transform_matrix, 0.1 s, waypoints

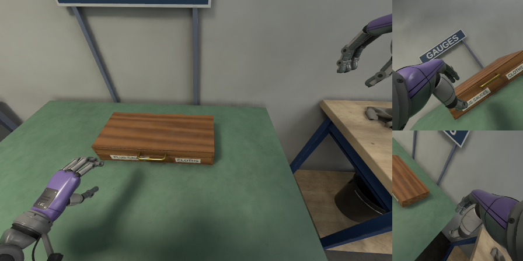R 449 -326 410, 0 1 -100, 95 32 1, 46, tips 15 16 124, 21 78 125, 4 78 125, -12 77 122. L 316 304 145, 71 -12 -70, -69 12 -72, 60, tips 15 -9 125, 21 -84 126, 4 -84 126, -13 -84 122. Base. Head 3 46. Camera 105 4 569, 70 3 -72, 5 -100 0
right matrix: -0.315 0.949 0.003 0.449 0.949 0.315 0.007 -0.326 0.006 0.005 -1.000 0.410; gripper: 0.046; thumb: 0.015 0.016 0.124; index: 0.021 0.078 0.125; middle: 0.004 0.078 0.125; ring: -0.012 0.077 0.122
left matrix: -0.174 -0.687 0.705 0.316 -0.985 0.125 -0.122 0.304 -0.004 -0.716 -0.699 0.145; gripper: 0.060; thumb: 0.015 -0.009 0.125; index: 0.021 -0.084 0.126; middle: 0.004 -0.084 0.126; ring: -0.013 -0.084 0.122
base: 0.000 0.000 0.000
head: 0.050 0.798

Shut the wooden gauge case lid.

right matrix: -0.311 0.950 0.005 0.449 0.950 0.311 0.006 -0.326 0.005 0.006 -1.000 0.410; gripper: 0.047; thumb: 0.015 0.015 0.124; middle: 0.003 0.077 0.126; ring: -0.013 0.078 0.123
left matrix: -0.171 -0.687 0.706 0.316 -0.985 0.123 -0.119 0.305 -0.005 -0.716 -0.698 0.145; index: 0.021 -0.083 0.126; ring: -0.013 -0.085 0.122
head: 0.067 0.806
